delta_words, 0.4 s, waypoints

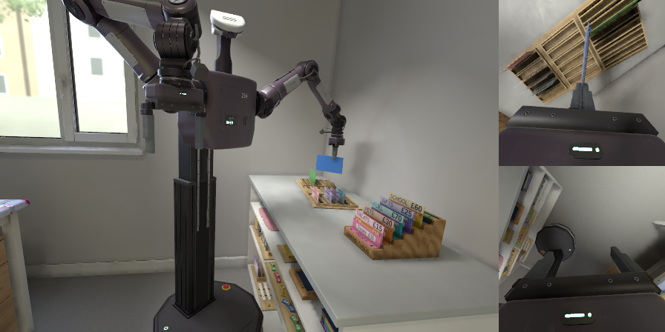R -154 64 526, 0 100 0, -64 0 -76, 110. L 502 202 1404, 0 100 0, 62 0 79, 0. Base. Camera 1198, 1 19 98, 100 -4 0

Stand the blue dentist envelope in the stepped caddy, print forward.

R right 0 L right 6 up 13 near 62 ccw 26 B500500500
